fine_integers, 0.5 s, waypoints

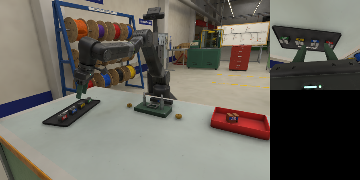R 547 -510 1036, -11 -33 -94, 98 -17 -6, 52. Base. Camera 1241 -298 1257, -95 6 -30, 8 100 -5
54701,-50995,103613,22270,18967,-4520,5165,0,0,0

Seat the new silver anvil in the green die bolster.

53428,-55439,100259,23822,16414,-4671,5165,14,15,0
